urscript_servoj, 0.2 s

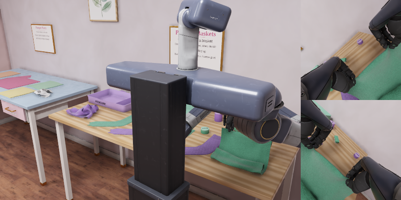R joints 30 68 -83 81 42 -60 43, 610 -75 133, 5 4 -100, 97 23 5, 0, tips 15 33 124, 21 48 125, 4 47 126, -12 47 122, -28 49 109. L joints -3 35 -14 85 2 -79 12, 600 87 132, 5 -3 -100, -99 11 -5, 0, tips 14 -34 124, 19 -48 125, 3 -47 124, -12 -47 122, -27 -49 109. Torso joints 608. Base. Camera -668 -458 751, 71 62 -32, 65 -76 -2
servoj([0.5151, 1.1824, -1.4540, 1.4171, 0.7339, -1.0531, 0.7489]) # right
rq_move(255) # right
set_thumb([0.015, 0.033, 0.124]) # right
set_index([0.021, 0.048, 0.125]) # right
set_middle([0.004, 0.047, 0.126]) # right
set_ring([-0.012, 0.047, 0.122]) # right
set_little([-0.028, 0.049, 0.109]) # right
servoj([-0.0494, 0.6128, -0.2510, 1.4819, 0.0347, -1.3817, 0.2138]) # left
rq_move(255) # left
set_thumb([0.014, -0.034, 0.124]) # left
set_index([0.019, -0.048, 0.125]) # left
set_middle([0.003, -0.047, 0.124]) # left
set_ring([-0.012, -0.047, 0.122]) # left
set_little([-0.027, -0.049, 0.109]) # left
set_torso([0.608])
set_base([0.000, 0.000, 0.0000])

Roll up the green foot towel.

servoj([0.4895, 1.2522, -1.4033, 1.3866, 0.8058, -1.0848, 0.7121]) # right
set_thumb([0.018, 0.055, 0.116]) # right
set_index([0.020, 0.035, 0.120]) # right
set_middle([0.005, 0.040, 0.122]) # right
servoj([-0.0523, 0.7078, -0.2416, 1.4572, 0.0516, -1.4445, 0.2051]) # left
set_thumb([0.017, -0.055, 0.116]) # left
set_index([0.020, -0.035, 0.119]) # left
set_middle([0.005, -0.043, 0.122]) # left
set_ring([-0.012, -0.048, 0.122]) # left
set_base([0.000, 0.000, -0.0001])
